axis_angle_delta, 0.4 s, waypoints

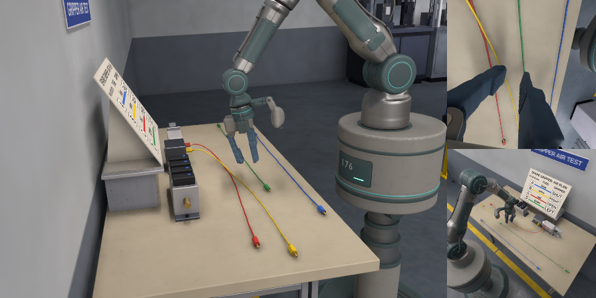R 480 -118 80, -16 12 -98, -77 61 20, 30. Base. Camera 1142 928 554, -44 -83 -33, -87 48 -4

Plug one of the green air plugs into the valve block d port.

position: -1.1 6.3 -2.4; rotation: 0.00 0.02 1.00 24.4
base: 0.0 0.0 0.0
